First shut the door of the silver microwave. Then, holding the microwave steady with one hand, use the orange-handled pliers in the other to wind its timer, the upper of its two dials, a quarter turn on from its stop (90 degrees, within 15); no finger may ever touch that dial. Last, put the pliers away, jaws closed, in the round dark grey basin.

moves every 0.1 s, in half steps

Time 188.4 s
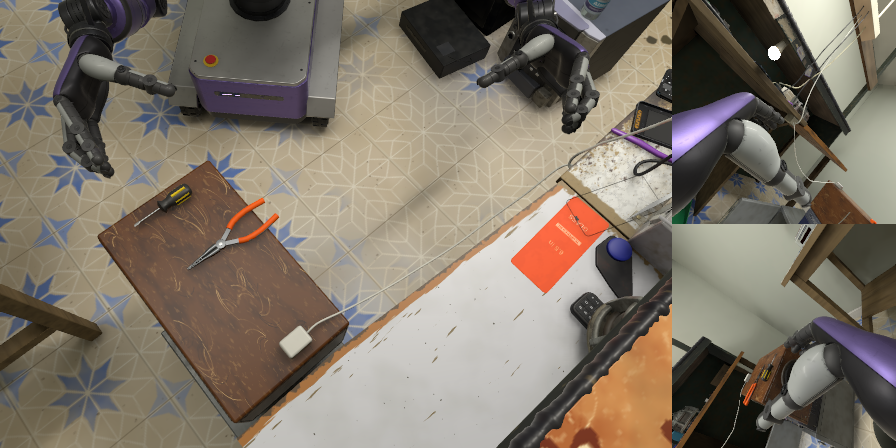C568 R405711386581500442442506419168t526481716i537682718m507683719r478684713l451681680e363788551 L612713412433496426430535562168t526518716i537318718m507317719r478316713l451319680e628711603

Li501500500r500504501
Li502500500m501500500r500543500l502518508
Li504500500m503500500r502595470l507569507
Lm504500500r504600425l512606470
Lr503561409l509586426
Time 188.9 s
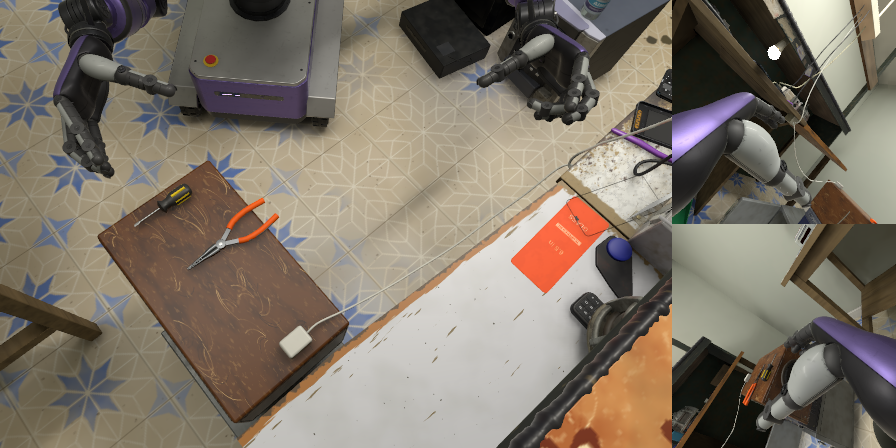C568 R405711386581500442442506419168t526481716i537682718m507683719r478684713l451681680e363788552 L612713412433496426430535562168t526519716i541318718m510317719r481424658l460416669e628711603

L500498500r502518439l504539425
Ll500504457
Lr501499495l500499486
L498502498500500498500t500495501i501508501m500505500r501499497l502498494
L493516486502500490500t500488502i501515501m500512500
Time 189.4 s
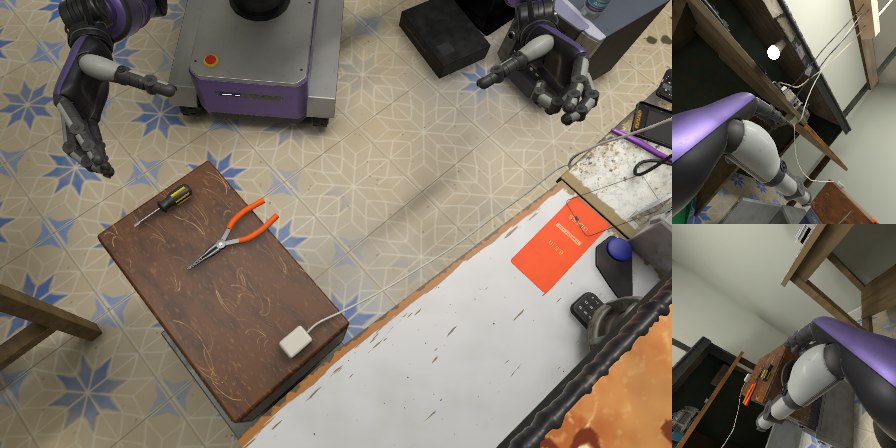C568 R405711386581500442442506419168t526481716i537682718m507683719r478684713l451681680e363788552 L612714411433498426430536562167t527515717i541324719m511320719r483429616l463432605e628711603

L485534467507498482500t500488501i500514500m500512500l501499498
L476552451511498474500t500487500i500511500m500512500
L470560443513496468500t500490500i500512500m500512500
L470562439515494467500t500488500i500513500m500512500
L470564439515494467500t500488500i500511500m500512500
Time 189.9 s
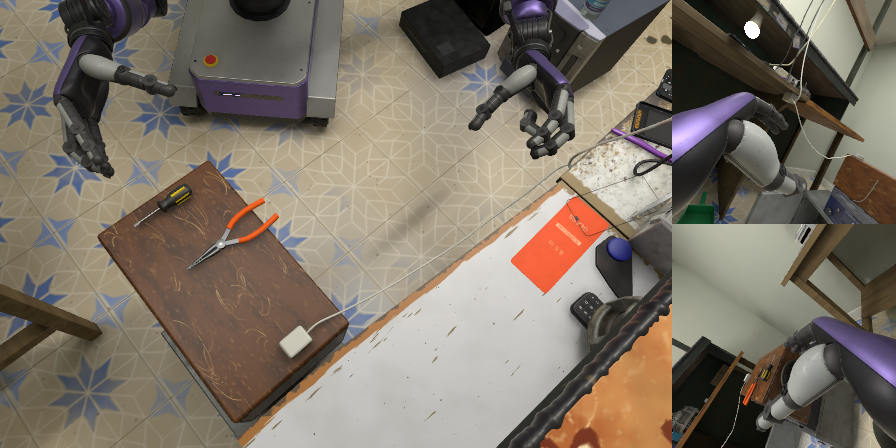C568 R405711386581500442442506419168t526481716i537682718m507683719r478684713l451681680e363788552 L605729397436519426439546565130t526497718i542344719m511339719r483430616l463432604e632718592

L470564439515494465500t500489500i500505500m500511500
L468564439517494465500t500496500i500503500m500505500
L468562439517492465500t500497500i500501500m500503500
L468562439515492465500t500496500i500503500m500502500r500500499l500500499
R500500502 L466562441515494465500t500498500i500501500m500501500r499500500l501500500
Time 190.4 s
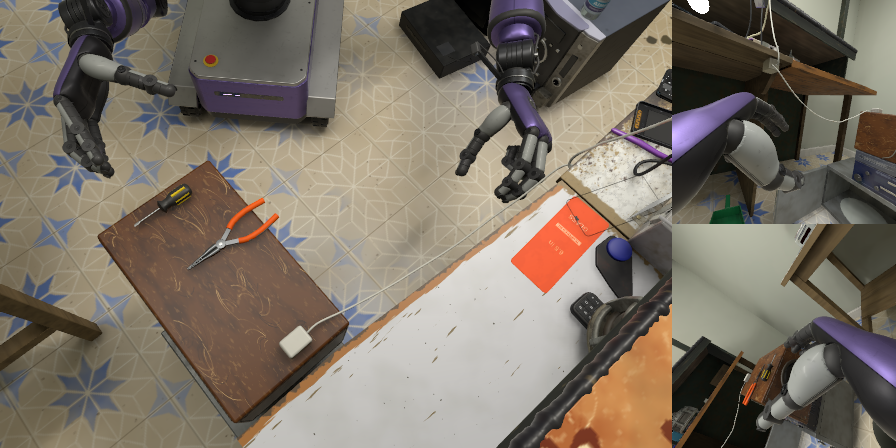C568 R405711386581500442442506419168t526481716i537682718m507683719r478684713l451681680e363788552 L596752377451551430455554571109t526486718i541351719m511350719r483430615l463432604e632731575

L466562441515494465500t500496500i500502500m500503500r500500499l501500499
R500498502 L466562439513492464500t500501500i500499500m501500500r500500501l501500500
L466564439513494464500m500499500e471564411
L464564439513494466500m500499500e474556407
L464562437511494466500e468554405
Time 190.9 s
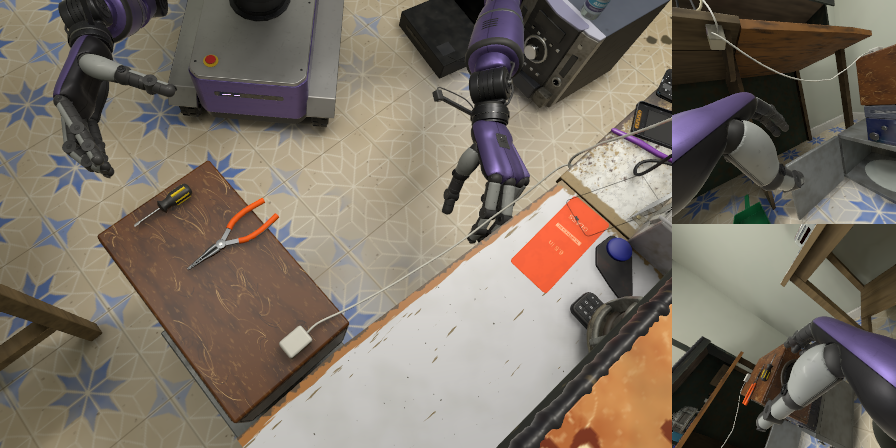C568 R405711386581500441442506419168t526481716i537682718m507683719r478684713l451681680e363788552 L588772359474573437470556578109t526486718i541351719m511350719r483430616l463432604e628745553

L464564437511496466500
L464564437511496466500
L469564433511496468500
L481560429509498472500
L511546424505498482500
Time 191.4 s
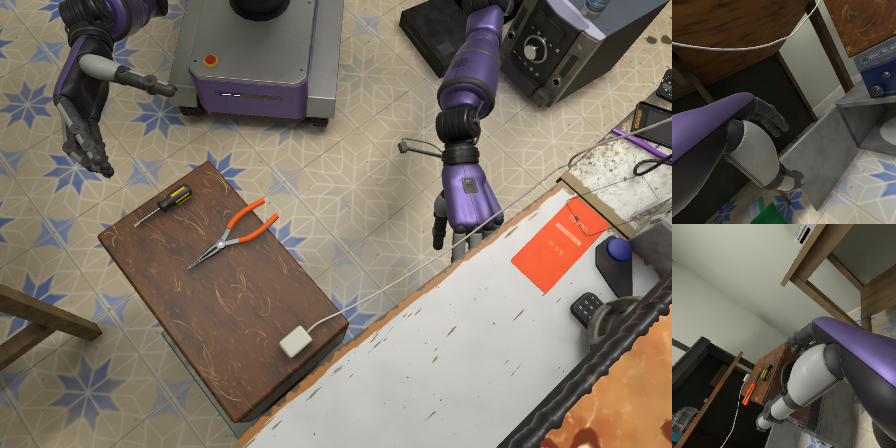C568 R405711386581500441441506419168t526481716i537682718m507683719r478684713l451681680e363788552 L583792340500585447484552584110t527486718i541351719m511350719r483430616l463432604e618755526

L539532421500500492500
L557522422
L565520428
L561536436494500502500e486496443
L548558450
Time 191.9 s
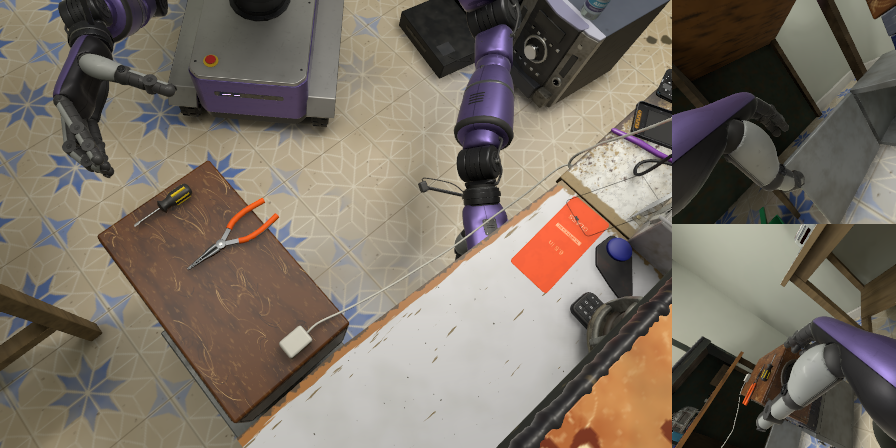C568 R405711387581500441442506419168t526481716i537682718m507683719r478684713l451681680e363788552 L598802319502586449486551585110t527486718i541350719m511350719r483430616l463432604e619750507

L527580475
L504590502
L479578535
L458558560
L441528574
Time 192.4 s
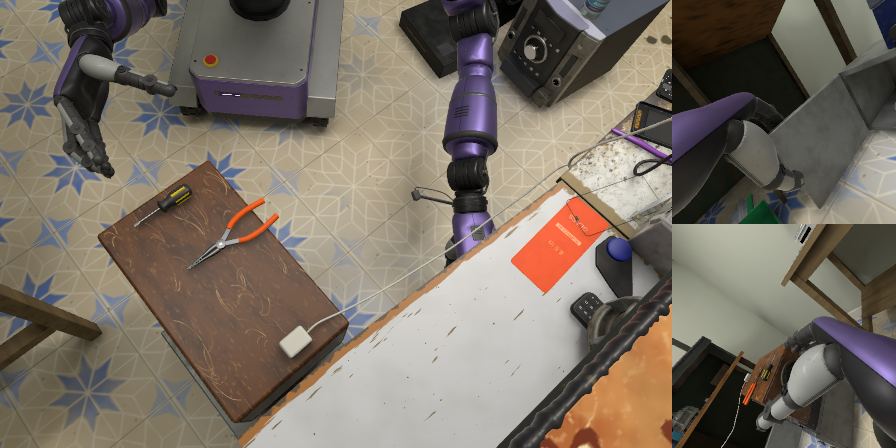C568 R405711386581500442442506419168t526481716i537682718m507683719r478684713l451681680e363788552 L595821326501584446486553583110t526486718i541349719m511350719r483430616l463432604e608760511

L431512577
L423506575e452542560
L417504567e454534548
L410502561
L406500552
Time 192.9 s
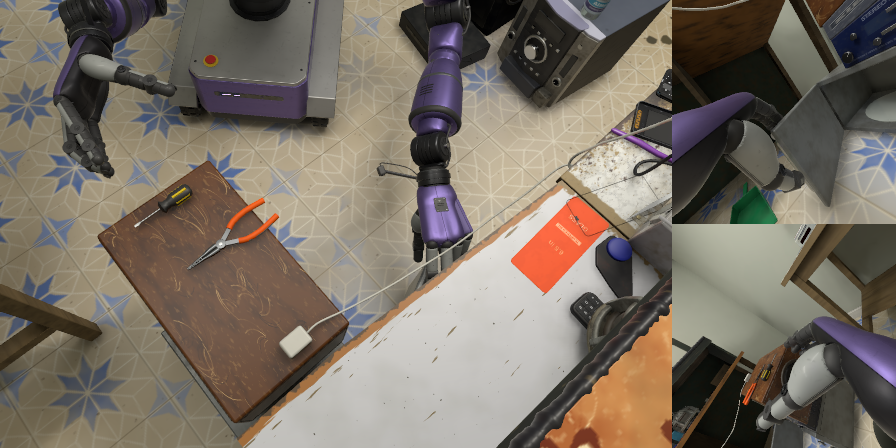C568 R405711386581500442442506419168t526481716i537682718m507683719r478684713l451681680e362788552 L573822345502584445485554583110t526486718i541350719m511350719r483430616l463432604e594772531

L402502544
L399502536
L395500528e434528505
L393500518e432526495
L392500510e424526487
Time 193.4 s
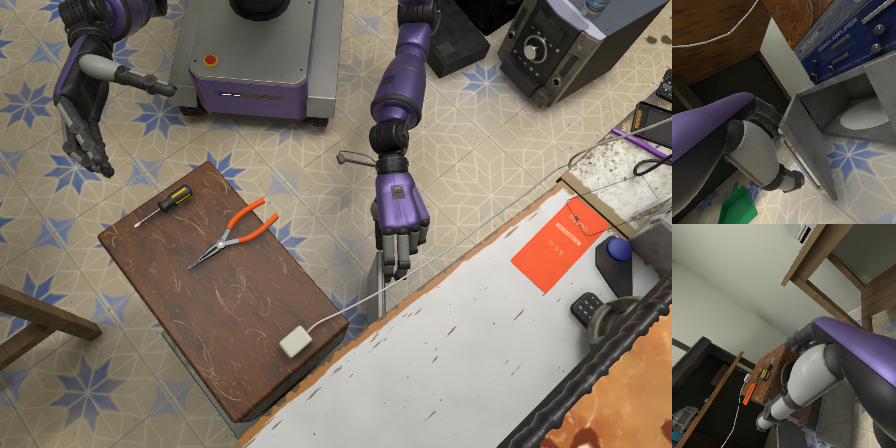C568 R405711386581500442442506419168t526481716i537682718m507683719r478684713l451681680e363788552 L545822352503584446485554583110t526486718i541350719m511350719r483430616l463432604e575781538

L390498502e419524481
L392498492e429518469
L395500484e454510454
L397498476e480502437
L405496472e485498431
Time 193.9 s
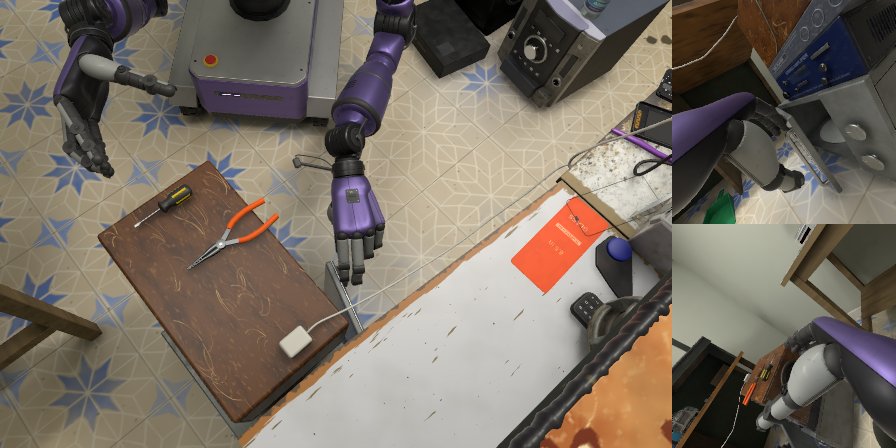C568 R405711386581500442442506419168t526481716i537682718m507683719r478684713l451681680e363788552 L516822348503584446484554583110t526486718i541350719m511350719r483430616l463432604e557786531

L425496473e494494436
L449498480e510492444
L476498489e517494465
hold
L502498502
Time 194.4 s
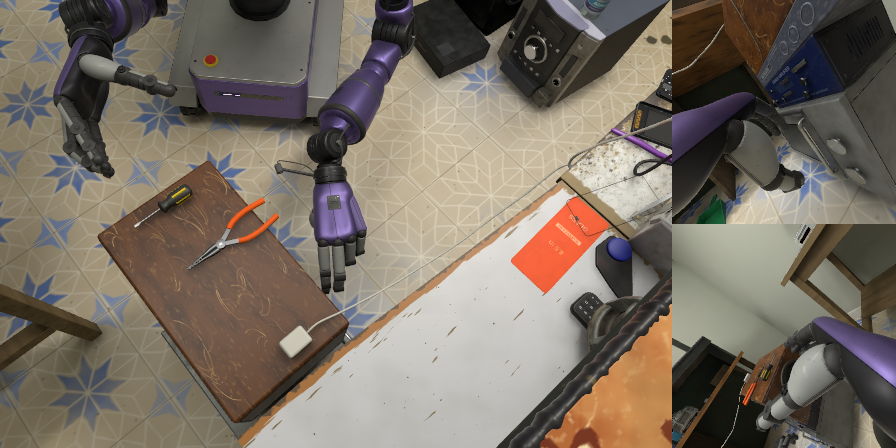C568 R405711386581500442442506419168t526481716i537682718m507683719r478684713l451681680e363788552 L507822344503584446485553583110t526486718i541350719m511350719r483430616l463432604e556785521

hold
hold
L500498500
L500496500500500500500
hold
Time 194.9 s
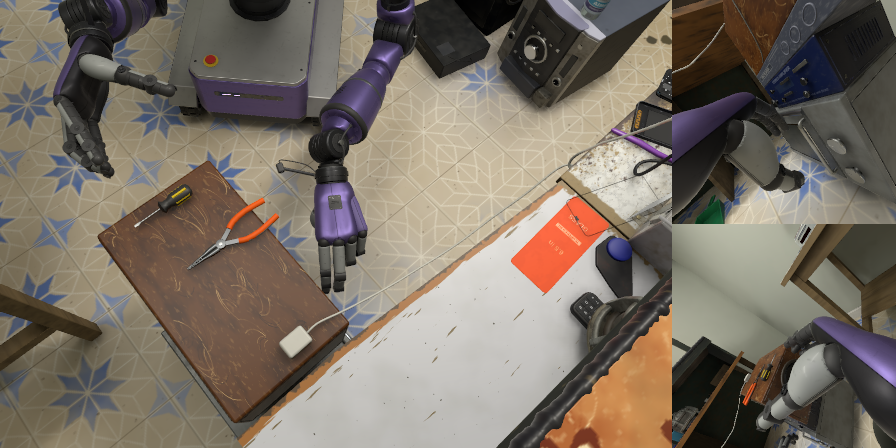C568 R405711386581500442442506419168t526481716i537682718m507683719r478684713l451681680e363788552 L507822344502584446485553583110t527486718i541350719m511350719r483430616l463432604e557785521

hold
hold
L486496491
L475496481e493496462
L473496481e504492454
L481496485e506492460
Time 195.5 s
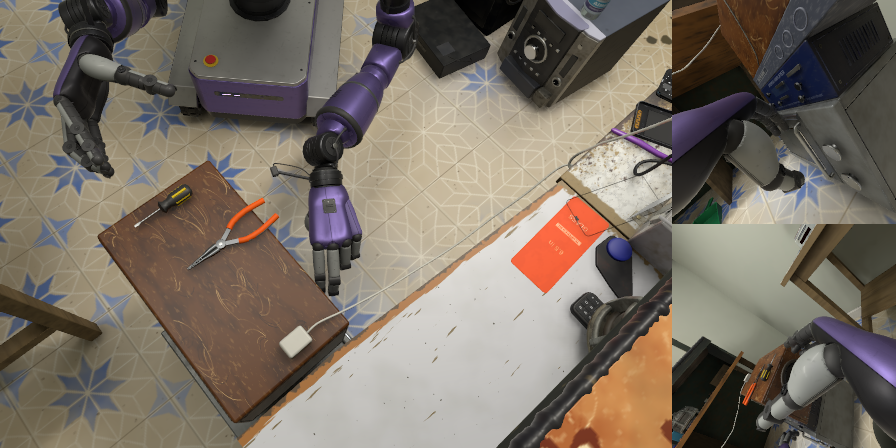C568 R405711386581500442442506419168t526481716i537682718m507683719r478684713l451681680e363788552 L503822341503584446485553583110t526486718i541350719m511350719r483430616l463432604e557784516

L482496487
L484498489
L488496494
hold
Li503497500
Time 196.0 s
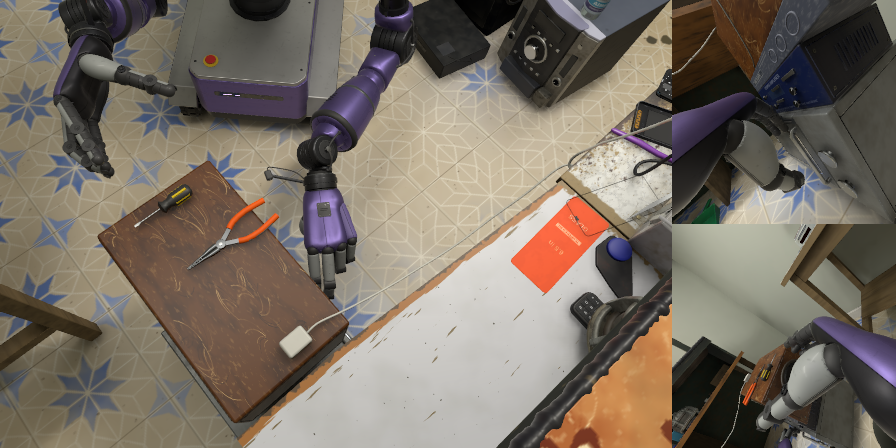C568 R405711386581500442442506419168t526481716i537682718m507683719r478684713l451681680e363788552 L500822339503584446484553583108t526486718i539353719m511350719r483430616l463432604e555784513

Li503496500
L498496502t500496500i503503500m500504500
L509482516t500488500i502511500m500512500
L523464535i501512500m500512500
L534440545502502502500t500489500i500512500m500512500
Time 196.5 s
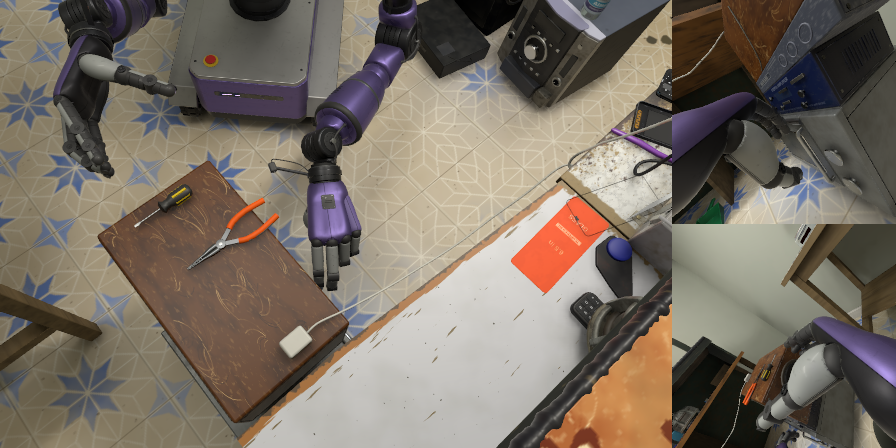C568 R405711386581500442442506419168t526481716i537682718m507683719r478684713l451681680e363788552 L503816344502584446484553583086t527475718i542364719m511362719r483430616l463432604e559784516

L532422545504500504500t500490500i500512500m500512500e554490512
L521406533506498506500t500491500i500512500m500512500e540488490
L507398518508498508500t500491500i500512500m500512500e517490471
L498394510508498510500t500490500i500512500m500512500e500492454
L492390506508496510500t499490500i500512500m500512500e490492446
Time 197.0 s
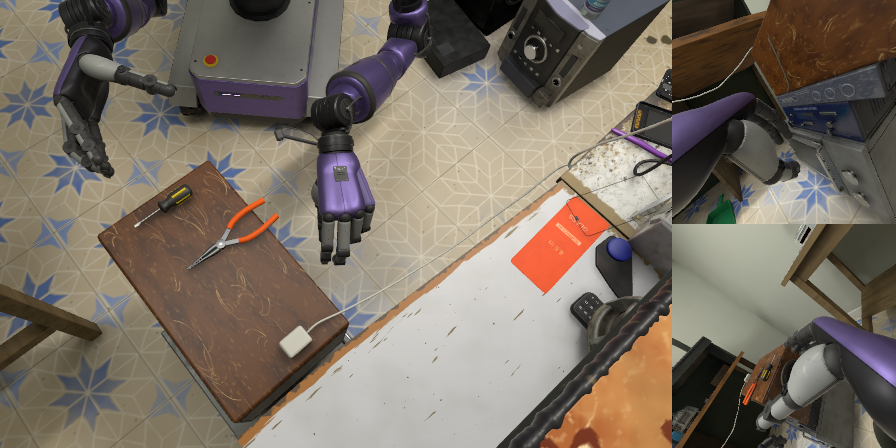C568 R405711386581500442442506419168t526481716i537682718m507683719r478684713l451681680e363788552 L506790351495586449478548585052t527461718i542383720m511381719r483430616l463432604e567782516

L490390504508496510500t499489500i500505500m500512500e482492437
L492388504508496510500t500489500i500505500m500505500e477490433
L492392506510498510500t500499500i500501500m500501500e473488429
L490388506508498510500t501493498i499507499m500504499r500500498l500500499e469486425
L490388504508496510500t500496500i500502500m500502500r499500500l500500501e465482421
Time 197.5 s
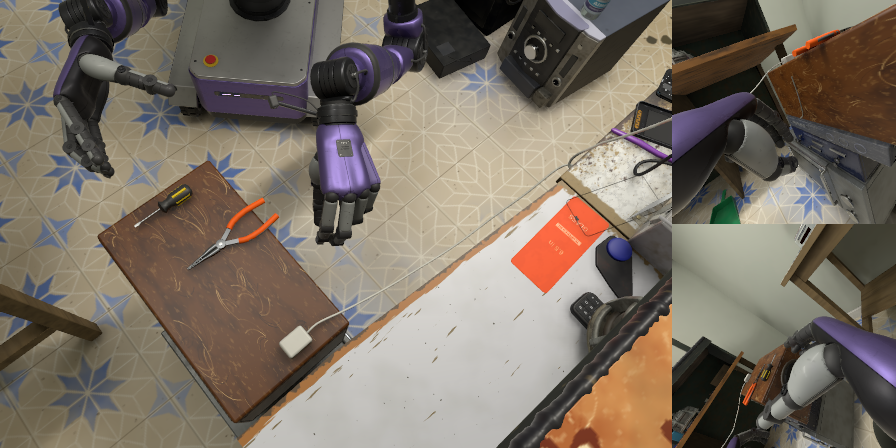C568 R405711386581500442442506419168t526481716i537682718m507683719r478684713l451681680e363788552 L503761352487588454470540587032t527449717i541392719m511391719r483430615l463432604e562779500

L490390504508496510500e461478416
L492388504508496510500t499498500r500500501l500500501e457474412
L492390506508498510500t500494498i499503499m500503499r500500498l501500498e482460401
L490390506508498512500t500499500i500499500m500500499r501500500l501500500e502446394
L492388506508496510500i500499500m500499500e486444397
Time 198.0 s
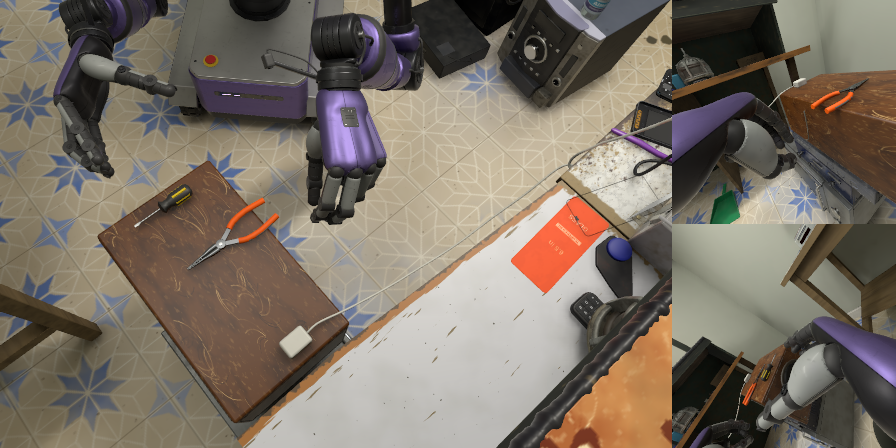C568 R405711386581500441442506419168t526481716i537682718m507683719r478684713l451681680e363788552 L500732354478588459462531587026t526444717i541392719m511392718r483430615l463432604e556771477

L490388506510498510500m500498501r500500501l500500501e488436395
L486390501510498512500e498426396
L478394491508498512500e484424399
L463402481508500510500e484418403
L443424464508500508500e495416412
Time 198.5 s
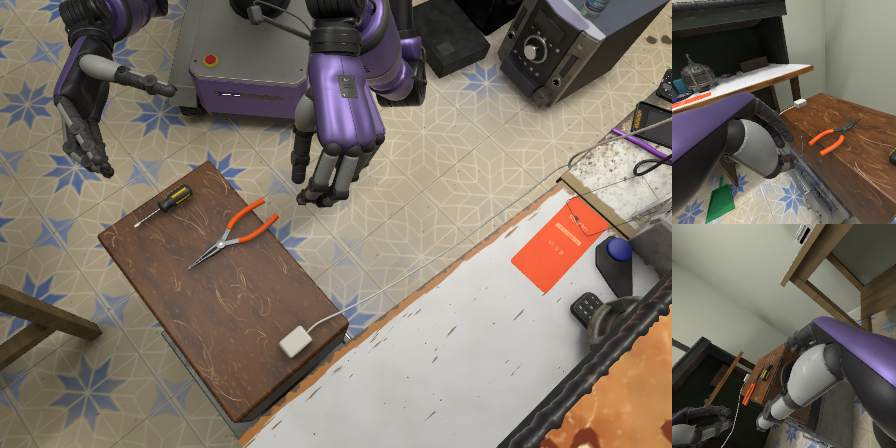C568 R405711386581500441441506419168t526481716i537682718m507683719r478684713l451681680e363788552 L492705351469588464457521588029t526446718i541391719m511391719r483430616l463432604e552751450

L432444449506498508500e497422430
L424470439504498508500e498436446
L420482435500500508500e502444458
L421490433500500508500e499450464
L422488437498500508500e499450468
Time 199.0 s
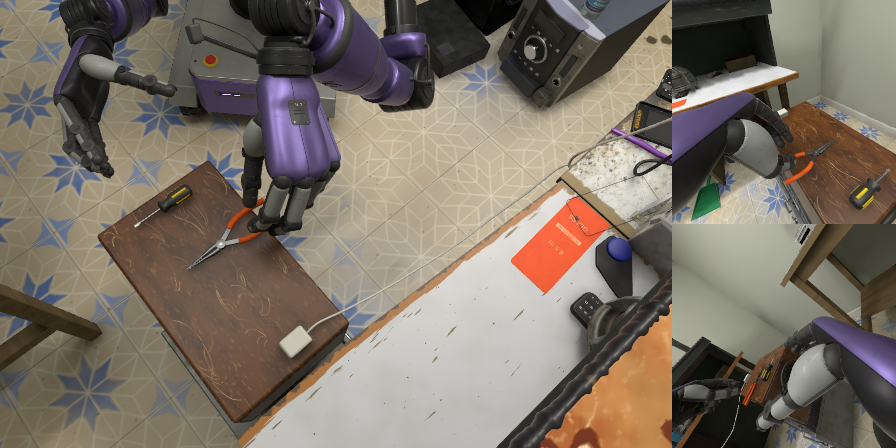C568 R405711386581500441441506419168t526481716i537682718m507683719r478684713l451681680e363788552 L470699334466588468454513588029t526446718i541391719m511391719r483430616l463432604e550729432

L438490450496500508500e495466480
L457492466496500508500e498484490
L479496483e506500500
L494498496
hold
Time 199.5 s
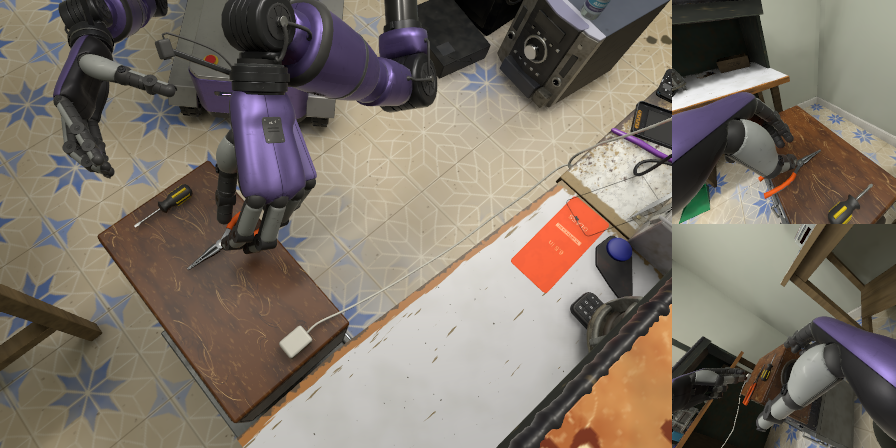C568 R405711386581500442442506419168t526481716i537682718m507683719r478684713l451681680e363788552 L462698327464588468453512587029t526446718i541391719m511391719r483430616l463432604e548721427

hold
L490508498
L476518495
L466530495500502500500e502506504
L466534497e516498501
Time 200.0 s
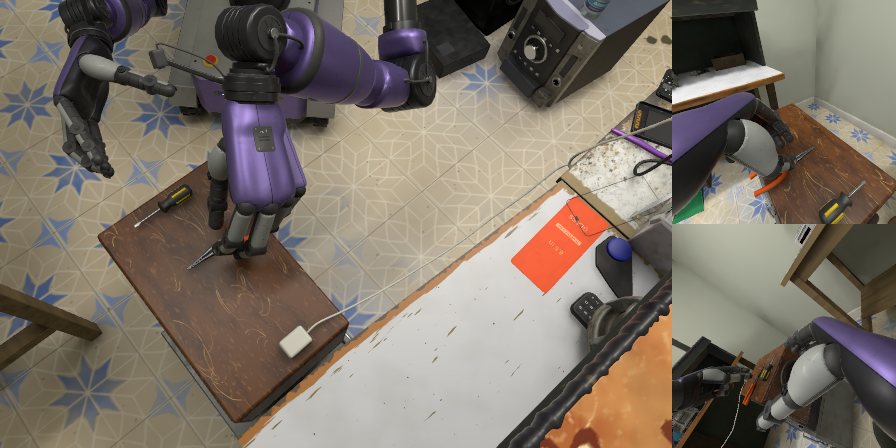C568 R405711386581500442442506419168t526481716i537682718m507683719r478684713l451681680e363788552 L457704325463587468454513588029t526446718i541391719m511391719r483430616l463432604e548722427

L480532497e514506505
L492528502e510520510
L504522508
L511516514500502502500
L515508519500506502500
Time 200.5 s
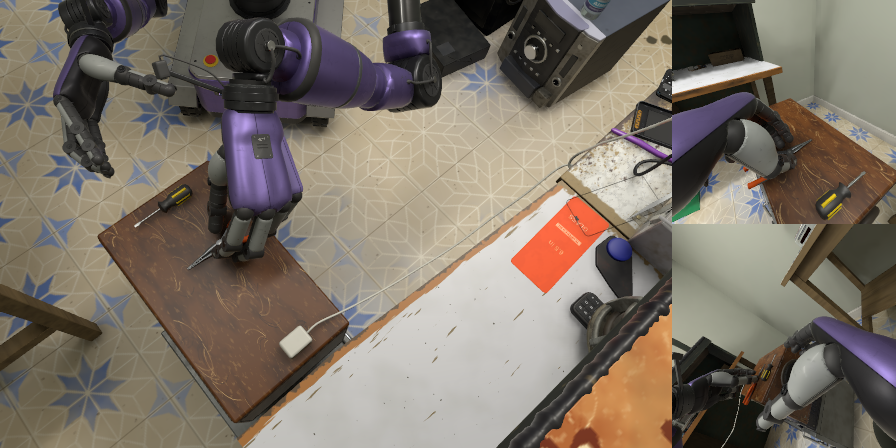C568 R405711387581500442442506419168t526481716i537682718m507683719r478684713l451681680e363788552 L456710327462587467454513588029t526446718i541391719m511391719r483430616l463432604e551725429

L515504521500512500500
L509498524500520500500
L503496524500526500500
L501498520502524500500
L501496514502516500500
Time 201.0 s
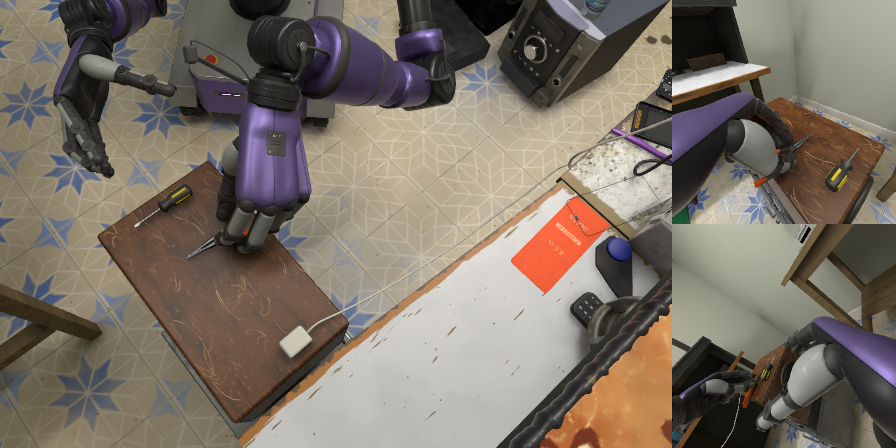C568 R405711386581500442442506419168t526481716i537682718m507683719r478684713l451681680e363788552 L457711333457587474471514595029t526445718i541391719m511390720r483430616l463432604e561728433

L500484508502508502500m500501499
L498470504500502500500e498486492
L498462508496496494500
L501462516492492488500
L505480528489490480500
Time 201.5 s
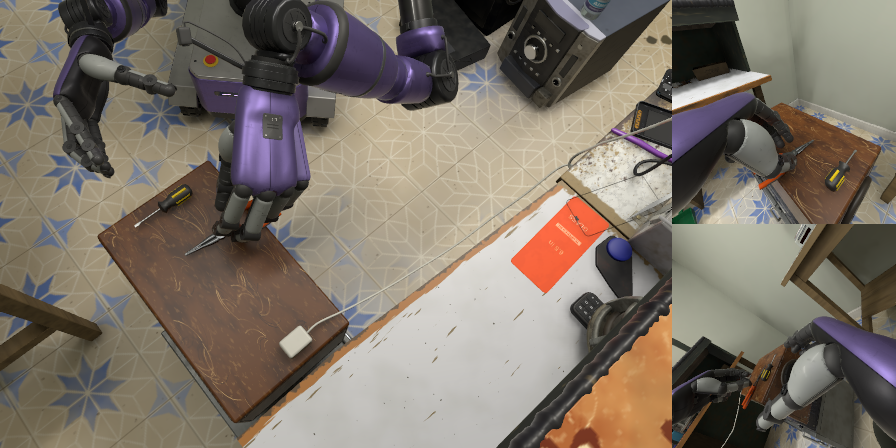C568 R405711386581500442442506419168t526481716i537682718m507683719r478684713l451681680e363788552 L458703335462588471471519594028t526446718i541391719m511391719r483430616l463432604e561723430

L509496534487488473500
L509504538485486471500
L509506538487486469500
L509508536487486469500
L509508536489486470500e478494491
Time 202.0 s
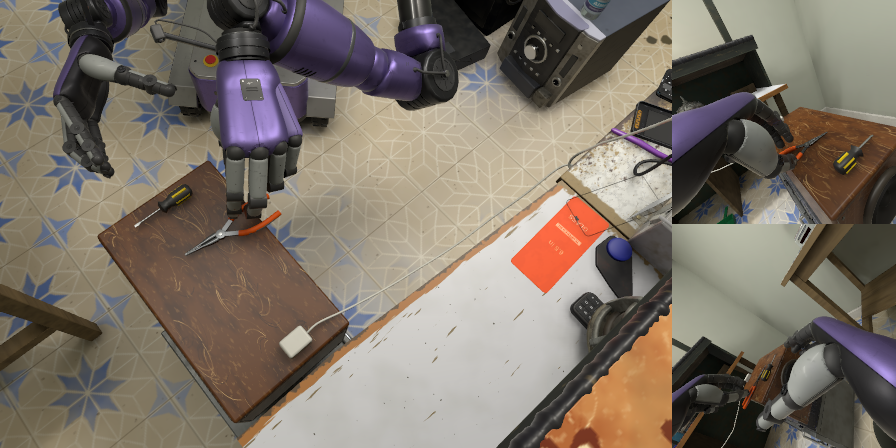C568 R405711386581500442442506419168t526481716i537682718m507683719r478684713l451681680e363788552 L463705344492588453466542584028t526446718i541391719m511391719r483430616l463432604e559719427

L509510534491488472500e472504495
L507508532491488472500e443550518
L507506530489488474500e410600547
L507512534489486474500e412608559
L509514530489486476500e438578548
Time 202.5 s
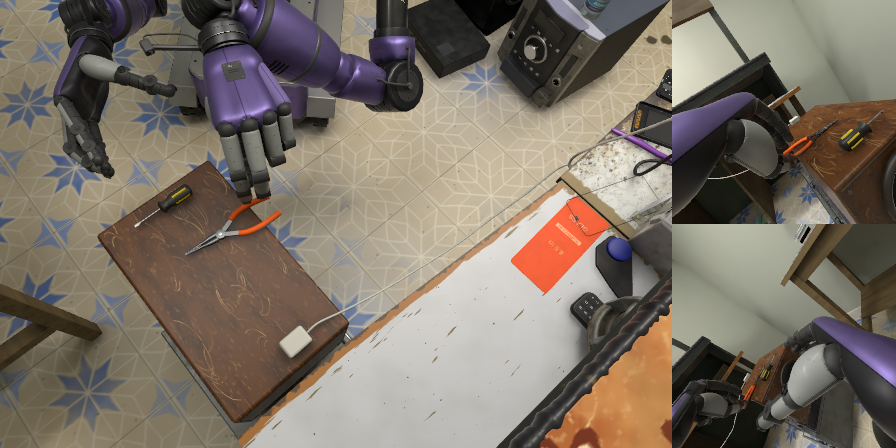C568 R405711386581500442442506419168t526481716i537682718m507683719r478684713l451681680e363788552 L467707353518581444469558575028t526446718i541391719m511391719r483430616l463432605e542734434

L507508524489488480500e467548535
L505504514493492486500e483528521
L502502506
hold
hold
